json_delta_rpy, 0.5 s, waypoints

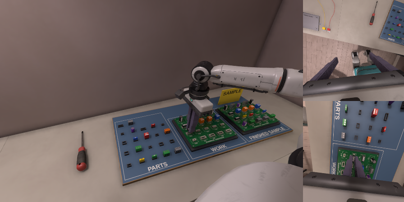R 359 -494 70, 0 0 -100, 91 -41 0, 10. L 350 130 396, 0 0 -100, 0 -100 0, 128. Base. Head -42 34. Camera 135 -60 525, 61 -56 -57, -68 -74 0

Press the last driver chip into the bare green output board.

{"right": {"position": {"x": -0.5, "y": -1.6, "z": -24.6}, "rotation": {"roll": -0.4, "pitch": -0.1, "yaw": -0.3}, "grip": 0.00}, "left": {"position": {"x": -0.5, "y": 0.5, "z": -0.1}}, "base": {"forward": 0.0, "left": -0.1, "turn_left": 0.0}, "head": {"pan": 0.1, "tilt": 0.0}}
